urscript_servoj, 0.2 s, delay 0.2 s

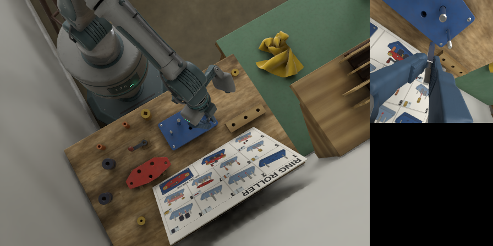R joints -19 7 112 3 39 -7, 527 182 128, 33 15 -93, -41 91 0, 10. Torso joints 39. Camera 633 26 1033, -15 9 -98, 52 85 0
servoj([-0.3349, 0.1300, 1.9621, 0.0569, 0.6753, -0.1225])
rq_move(227)
set_torso([0.039])

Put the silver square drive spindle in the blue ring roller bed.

servoj([-0.3260, 0.0889, 2.0673, -0.2054, 0.6366, 0.4724])
rq_move(255)
